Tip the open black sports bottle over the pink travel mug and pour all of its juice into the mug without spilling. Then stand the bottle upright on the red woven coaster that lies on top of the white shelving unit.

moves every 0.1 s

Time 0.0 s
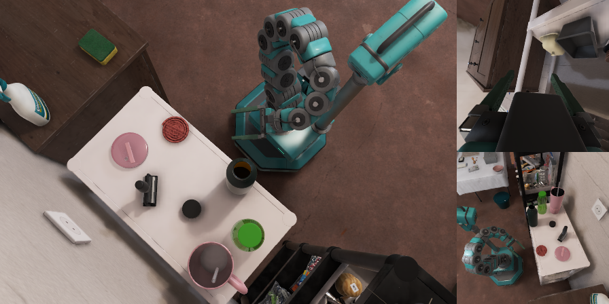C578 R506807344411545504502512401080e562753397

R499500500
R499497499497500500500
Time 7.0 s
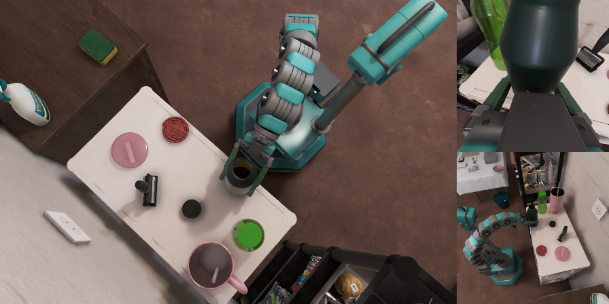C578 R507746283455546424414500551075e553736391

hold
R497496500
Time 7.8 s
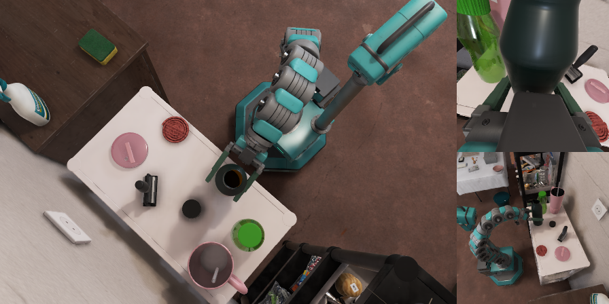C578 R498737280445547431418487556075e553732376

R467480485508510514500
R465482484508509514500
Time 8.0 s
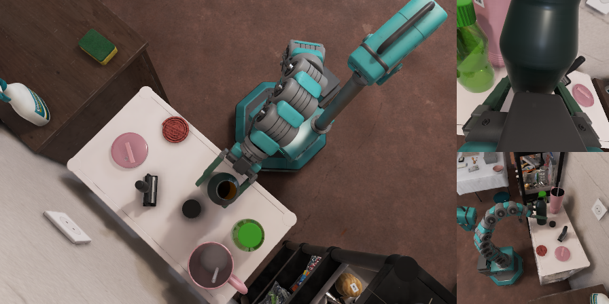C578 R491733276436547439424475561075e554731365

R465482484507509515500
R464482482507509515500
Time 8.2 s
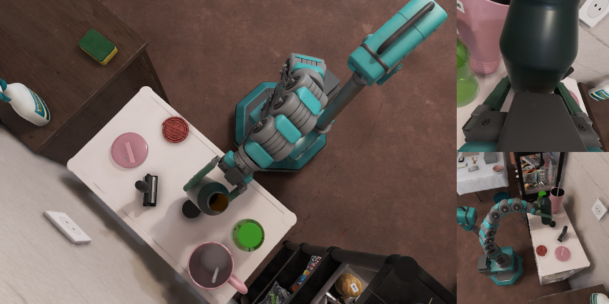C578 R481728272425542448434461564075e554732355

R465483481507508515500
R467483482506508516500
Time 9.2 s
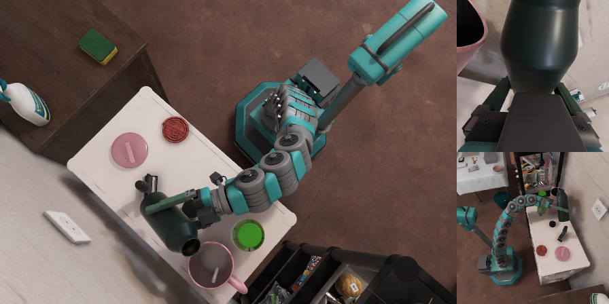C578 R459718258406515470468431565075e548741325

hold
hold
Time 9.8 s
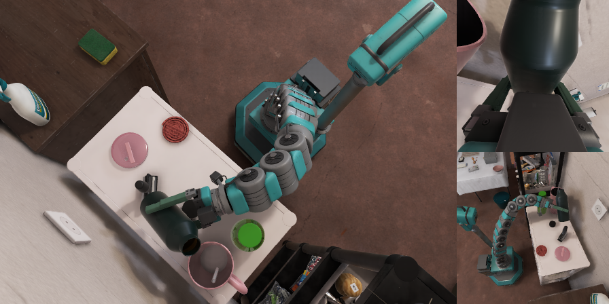C578 R459718259406515470468431565075e548741325

hold
hold
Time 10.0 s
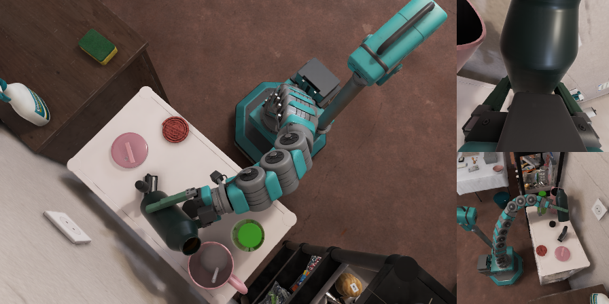C578 R459717259406515470468431565075e548741325

R500496501502500502500
R500493502504500504500
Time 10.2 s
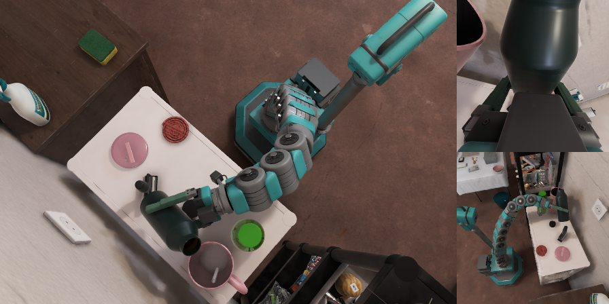C578 R459717259406515470469430564075e548741325

R500489502507500506500
R500485502509500509500
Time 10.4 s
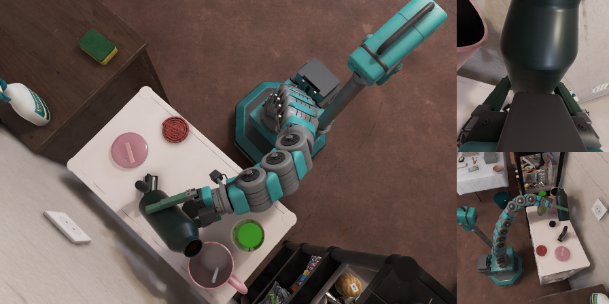C578 R459715259405512471472425560075e548741325

R501483502511499511500
R501483503512499511500
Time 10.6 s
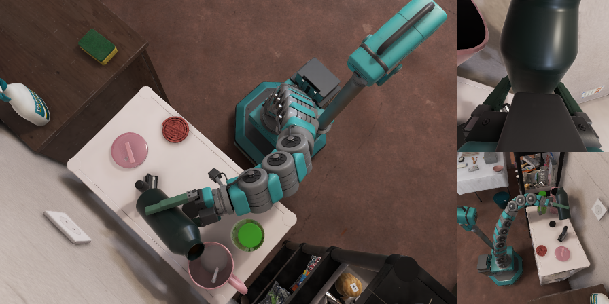C578 R459712259405507471478418553075e549741325

R500486503511500511500
R499489502510500510500
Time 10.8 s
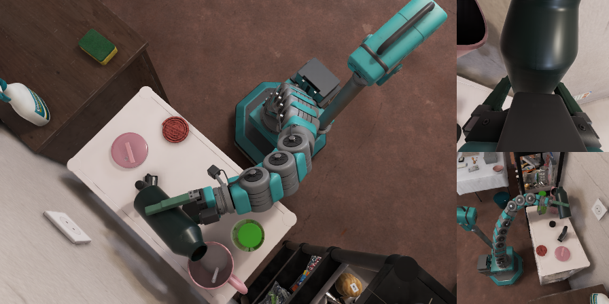C578 R460709259404501471485412546075e550741325

R499490503509500508500
R499491504508500506500
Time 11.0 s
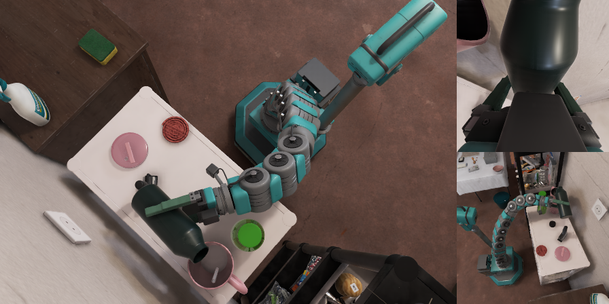C578 R459707259404497471491408539075e550741326

R499493503506499505500
R499494502504499505500
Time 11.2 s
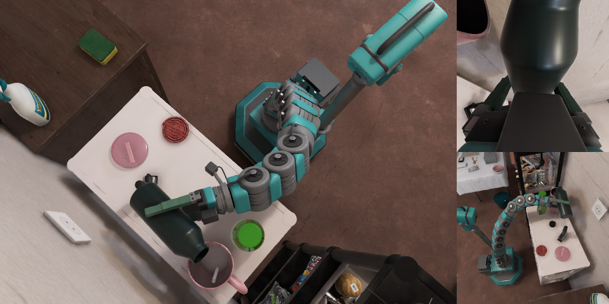C578 R459705260405495470494406534075e550741327

R500494502504500504500
R501495502504500503500
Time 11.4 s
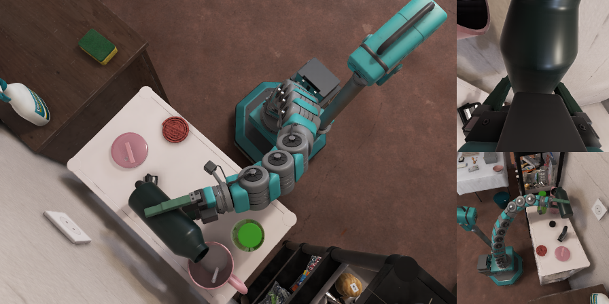C578 R459704260405493470497405531075e550741327

R500496502503500503500
R500496502502500502500
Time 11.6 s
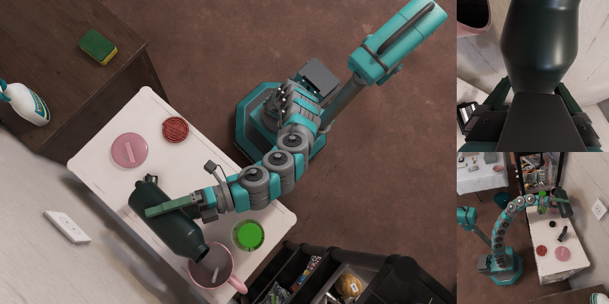C578 R459704260405491470500404528075e550741327

R500496502502500502500
R500496502502500502500
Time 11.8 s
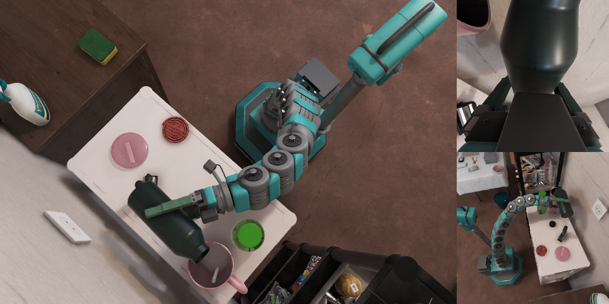C578 R459703260405490470501404527075e550741327

R500496502503500502500
R501496502503500502500
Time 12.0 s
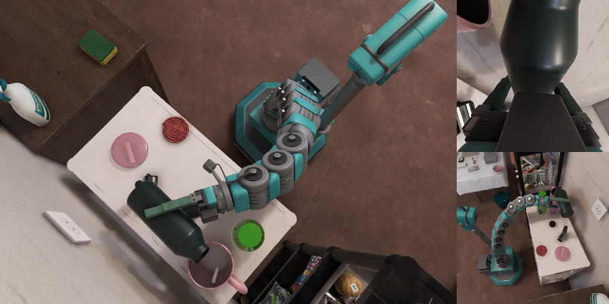C578 R459703260405490470502403525075e550741327

R501496502502500502500
R500496501502500503500
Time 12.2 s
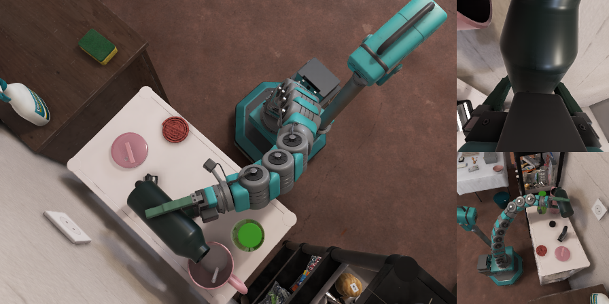C578 R459702260405489469504403523075e550741328

R500496501502500503500
R501495501502500502500
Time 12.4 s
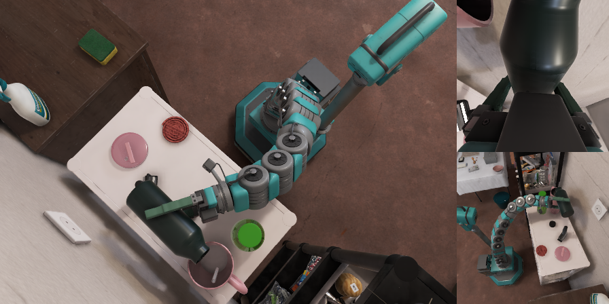C578 R459702260406487469506402521075e550741328

R501495501502500502500
R501496501502500502500
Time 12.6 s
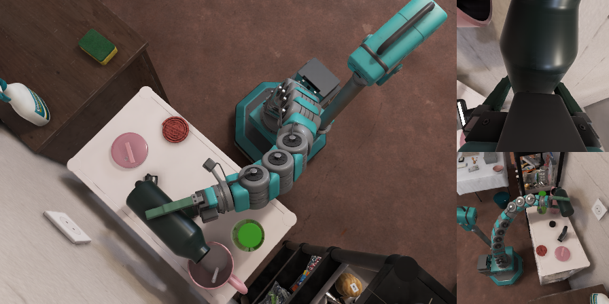C578 R459701260406487469508402519075e550741328

R501496502502500502500
R501495502502500502500
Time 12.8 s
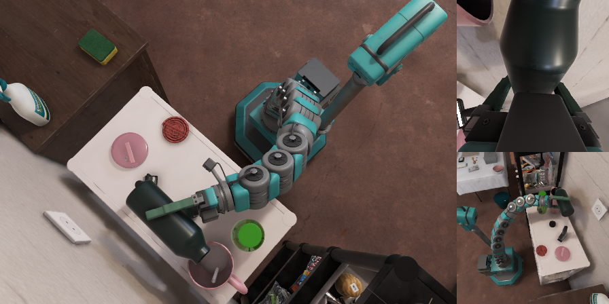C578 R459700260406486469509402518075e550741328

R500495501503500502500
R500496501503500502500
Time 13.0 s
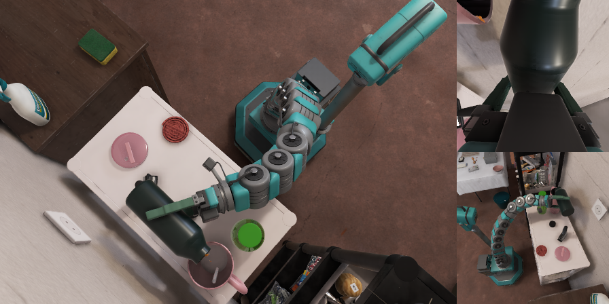C578 R459699260406485469511402515075e550741328

R501496501502500502500
R501495502502500503500
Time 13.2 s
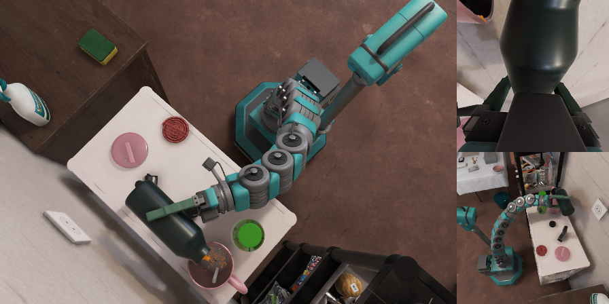C578 R460699259407484468512402513075e550741328

R501495501503500503500
R501495501503500503500
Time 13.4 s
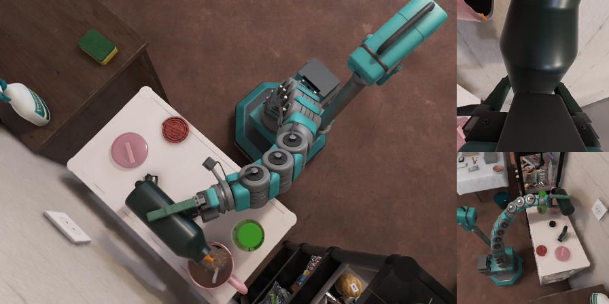C578 R460698259407482468515402511075e550741328

R501495501503500503500
R501494501504500503500
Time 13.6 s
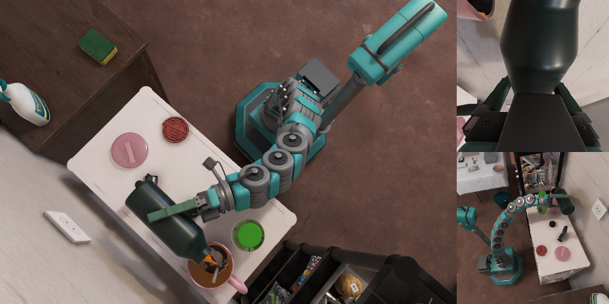C578 R460697259407481468517402508075e551741328

R501493500504500504500
R502493499504500504500
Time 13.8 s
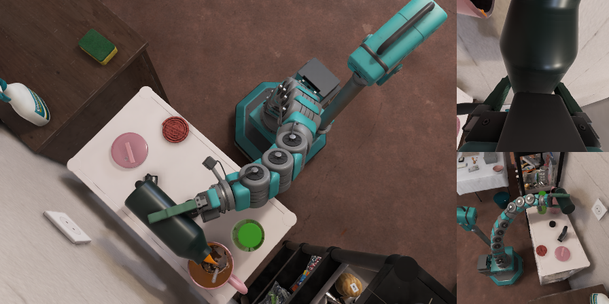C578 R460696259408479467520402505075e550741328

R503491499506501505500
R504489499506501505500
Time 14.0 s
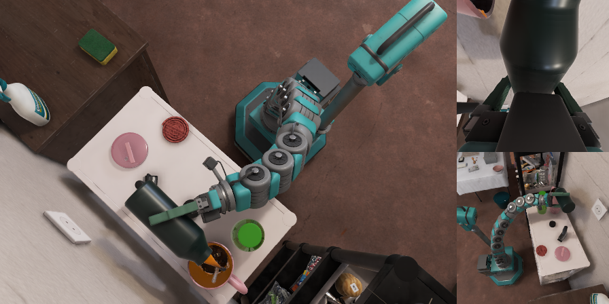C578 R461694258408478467524403500075e550741328

R504489498506500506500
R505488497508500507500
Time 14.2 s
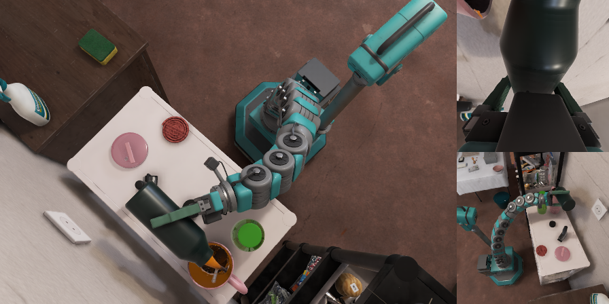C578 R462692257409475466528404495075e550741328

R506487496509501508500
R507486495509501508500
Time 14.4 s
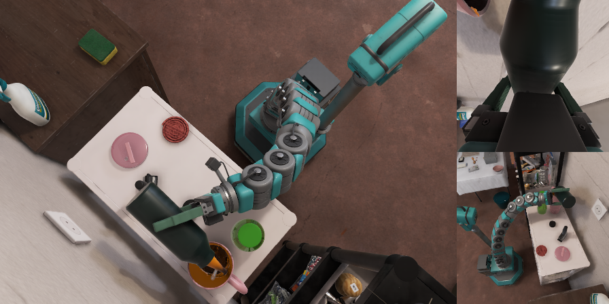C578 R463689256411472464534407488075e550741327

R508486495510501508500
R509486494510501509500
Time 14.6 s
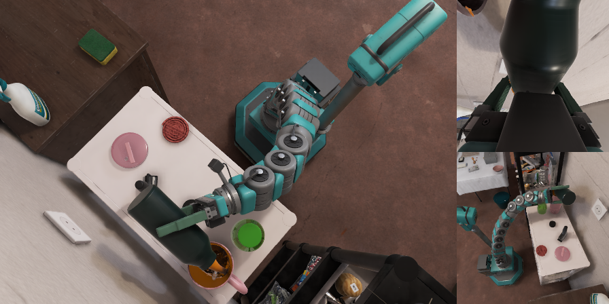C578 R465686255412470463539410480075e549741326

R509487494509500509500
R508489494508500508500
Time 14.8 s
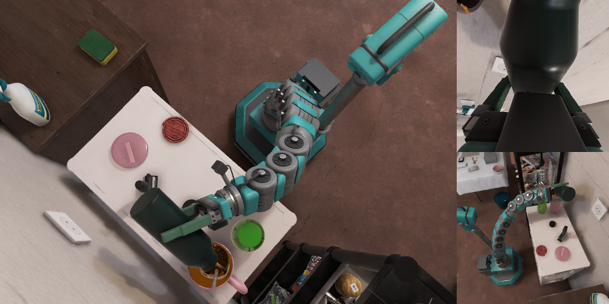C578 R467684253414467461545415474075e549742326

R506491496506500506500
R503494498503500503505
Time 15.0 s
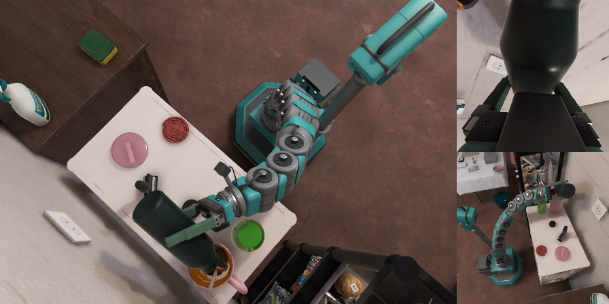C578 R469682251416465459549419469075e549742326

R501497500501500501500
hold
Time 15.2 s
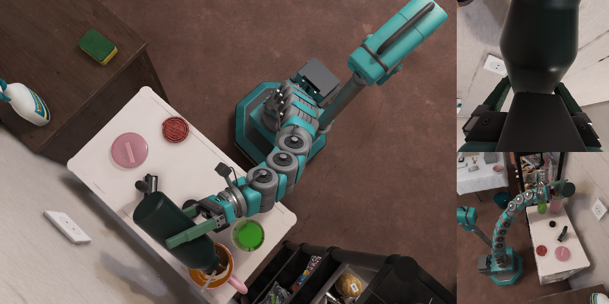C578 R469681251416464459550419468075e549742325

hold
R500499502
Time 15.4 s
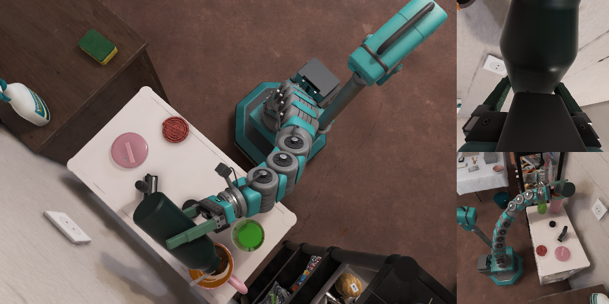C578 R469682251416464459550419468075e549742325

hold
hold
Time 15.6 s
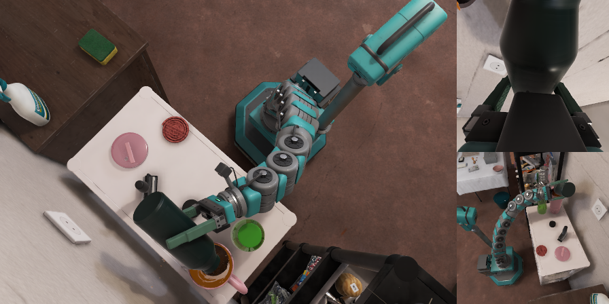C578 R469682251416464459550419468075e549742325

hold
hold
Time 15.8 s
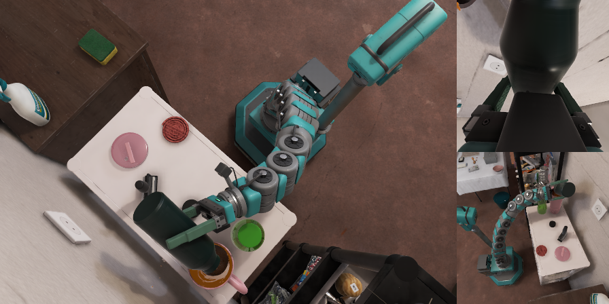C578 R469682251416464459550419468075e549742325

hold
hold
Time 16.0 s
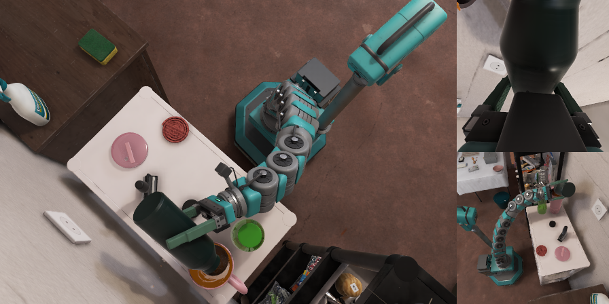C578 R469682251416464459550419468075e549742325

hold
hold
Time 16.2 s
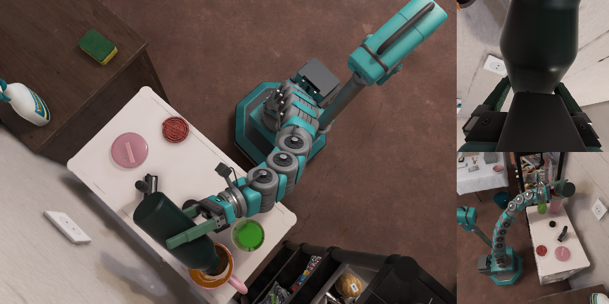C578 R469682251416464459550419468075e549742325

hold
hold
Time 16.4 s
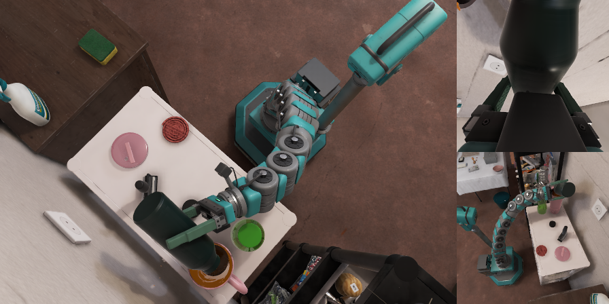C578 R469682251416464459550419468075e549742325

hold
hold
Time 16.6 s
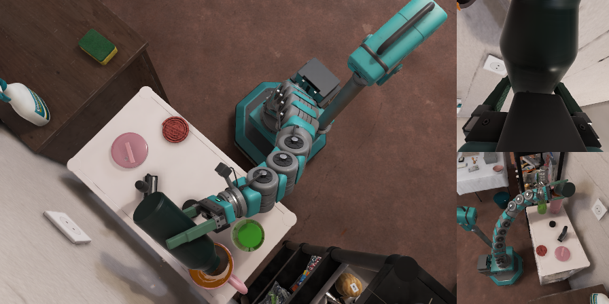C578 R469682251416464459550419468075e549742325

hold
hold
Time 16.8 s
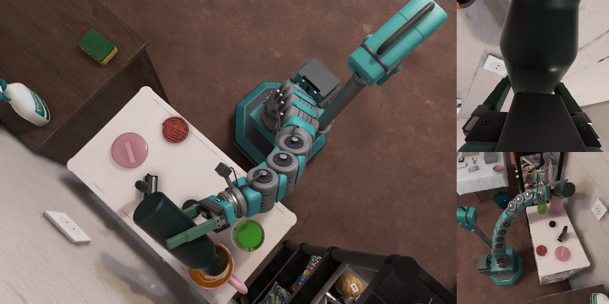C578 R469682251416464459550419468075e549742325

hold
hold
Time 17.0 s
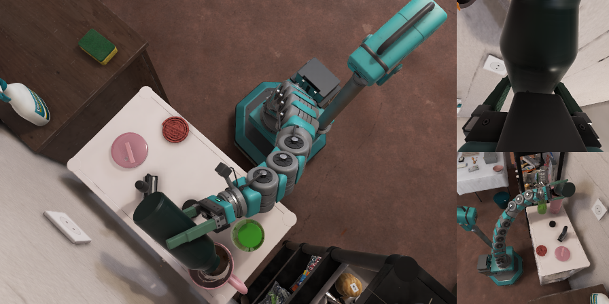C578 R469682251416464459550419468075e549742325

hold
R499498503499500499500
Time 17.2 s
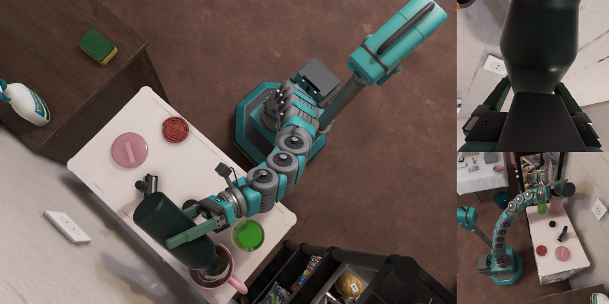C578 R469682251416464459550419468075e549742325

R497498505496499498500
R495499507492497495500
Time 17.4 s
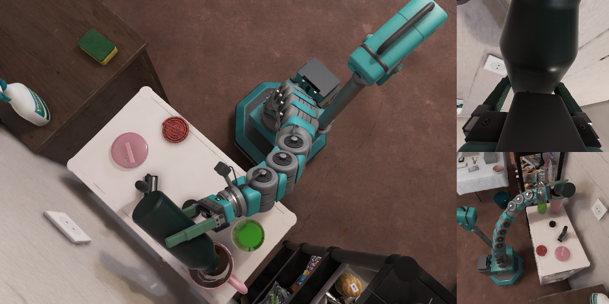C578 R468681252416465459549418471075e549742326

R492499509490496493500
R491500510488495492500
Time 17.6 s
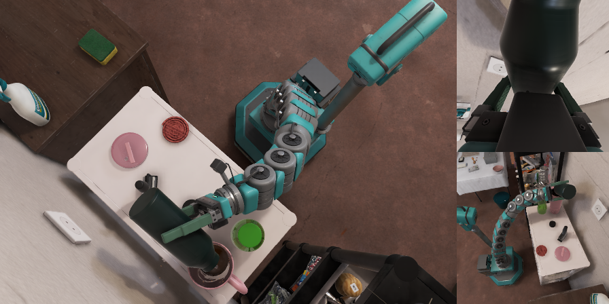C578 R467681253415466459545413479075e548741327

R490502510486495491500
R490503510486495490500
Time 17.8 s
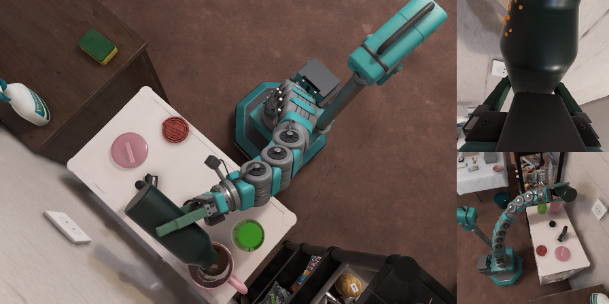C578 R464682255415467459540409490075e547740328

R491504509486495489500
R493505509486496489500
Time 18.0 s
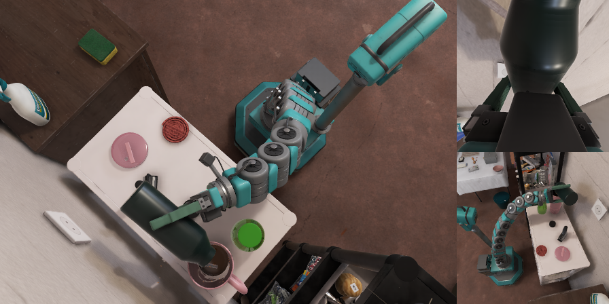C578 R462683257414470459532405502075e546740329

R494506508486497489500
R494508509487498489500
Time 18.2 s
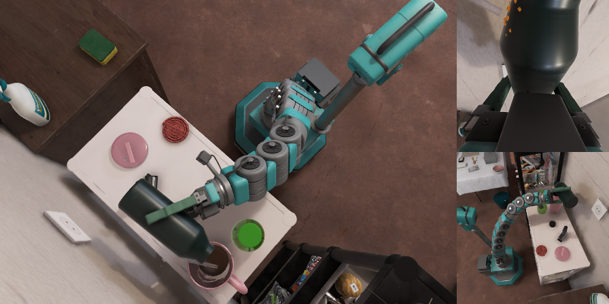C578 R461685258412473460523404513075e546740330

R493510511488498488500
R492513516488499487500
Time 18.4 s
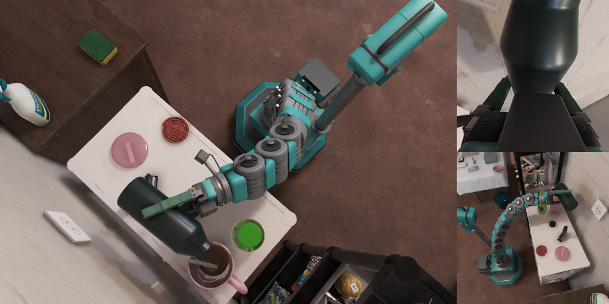C578 R459687260411477461515404522075e546739331

R492516521489500486500
R493518526489500485500
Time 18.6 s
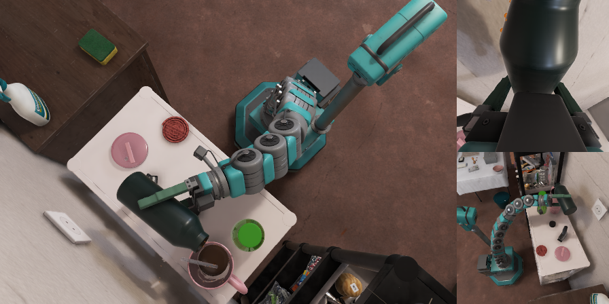C578 R457691265409483462505405531075e547738334

R494520529489500485500e502492525
R494522531489501485500e502493529
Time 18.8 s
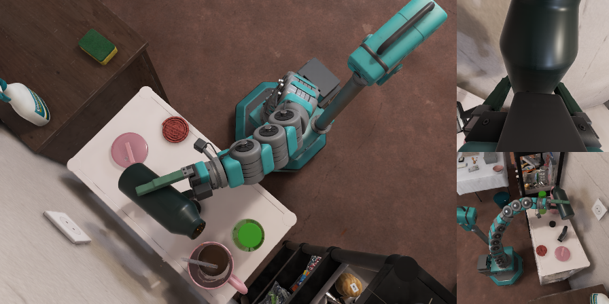C578 R456696271408490463494408539075e548736340

R496522534489501485500e504493530
R497523536490501485500
